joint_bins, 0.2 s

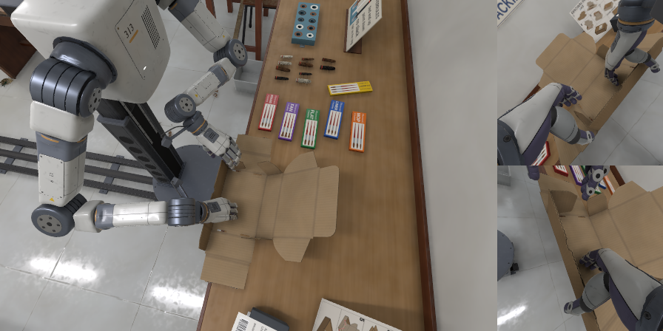R joints -24 39 6 120 50 -68 -28, 341 -318 826, -12 -11 -99, 76 63 -16, 89, tips 15 -5 124, 21 98 125, 4 100 125, -13 99 122, -28 99 105. L joints 39 1 -92 113 -5 -98 75, 329 -149 909, 14 -3 -99, -92 35 -14, 72, tips 15 -5 125, 21 -93 126, 4 -91 125, -13 -92 121, -28 -93 108. Torso joints 783. Base. Camera 518 -500 1676, -11 41 -90, 98 20 -3

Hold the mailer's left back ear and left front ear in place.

128 128 128 128 128 128 128 240 128 128 128 128 128 128 128 127 128 128 128 128 128 128 128 140 142 130 133 143 156 108 169 128 118 128 127 133 128 128 130 128 128 130 128 128 129 128 128 128 128 128
